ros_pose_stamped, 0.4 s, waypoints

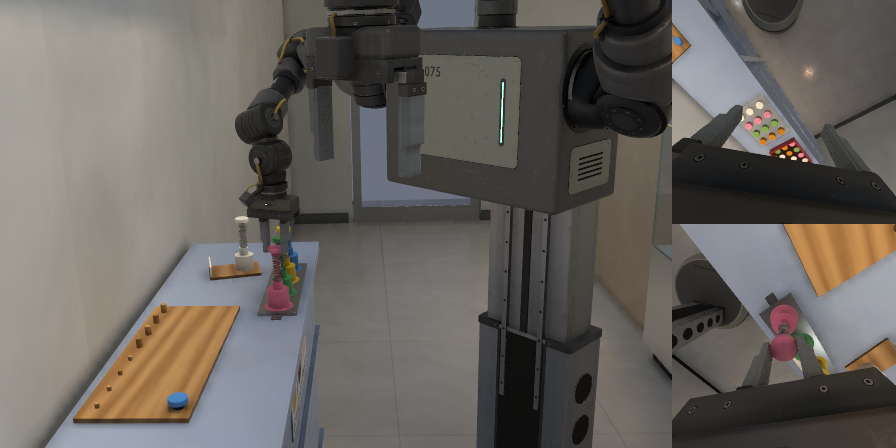R 132 -532 151, 0 0 -100, 45 -89 0, 34. L 576 237 524, 0 0 -100, 0 100 0, 110. Base. Camera 1051 741 657, -63 -73 -28, -75 66 -3
right_pose: {position: {x: 0.1325, y: -0.5318, z: 0.1512}, orientation: {x: 0.973, y: 0.230, z: 0.001, w: 0.000}}
right_gripper: {position: 0.0341}
left_pose: {position: {x: 0.5757, y: 0.2367, z: 0.5241}, orientation: {x: 0.000, y: -1.000, z: 0.000, w: 0.000}}
left_gripper: {position: 0.1100}
base: {forward: 0.0000, left: 0.0000, turn_left: 0.000}

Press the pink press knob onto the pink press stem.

right_pose: {position: {x: 0.1324, y: -0.5319, z: 0.1477}, orientation: {x: 0.973, y: 0.230, z: 0.000, w: 0.000}}
right_gripper: {position: 0.0521}
left_pose: {position: {x: 0.5758, y: 0.2358, z: 0.5243}, orientation: {x: 0.000, y: -1.000, z: 0.000, w: 0.000}}
